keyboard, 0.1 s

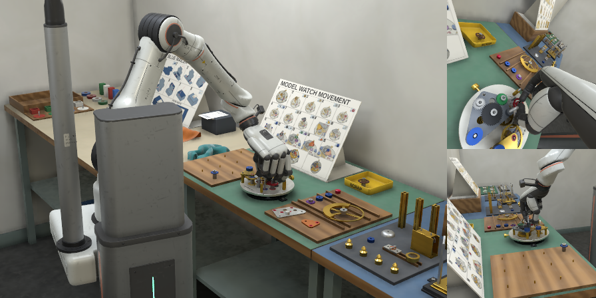R 157 818 1971, 0 100 0, 77 0 -64, 0, tips 24 52 155, 26 79 157, 10 64 89, -15 61 79, -32 60 72. Base. Camera 872, 0 34 94, 100 0 0

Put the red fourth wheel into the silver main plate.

> z2 index 0 1 0
